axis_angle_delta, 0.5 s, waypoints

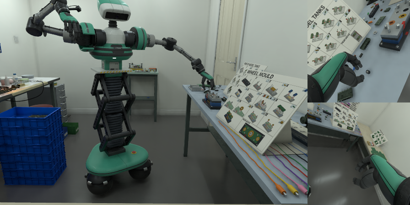R 335 -344 1203, 1 0 -100, 97 26 1, 24, tips 15 27 125, 23 66 126, 6 67 125, -10 40 66, -21 39 59. L 452 589 860, 0 1 -100, -88 -48 -1, 23, tips 15 -28 124, 24 -66 125, 6 -66 125, -10 -40 66, -21 -39 60. Base. Camera 1538 -594 1164, -81 52 -26, 53 85 2

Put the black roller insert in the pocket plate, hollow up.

right position: 0.0 0.0 0.0; gripper: 2.4; thumb: 0.0 0.0 0.0; index: 0.0 0.0 0.0; middle: 0.0 -0.1 0.0; ring: 0.0 0.0 0.0; little: 0.0 0.0 0.0
left position: 0.8 -0.8 -4.8; rotation: -0.82 0.10 -0.57 0.8; gripper: 2.3; thumb: 0.0 0.0 0.0; index: 0.1 0.0 0.0; middle: 0.0 0.0 0.0; ring: 0.0 0.0 -0.1; little: 0.1 0.0 0.0
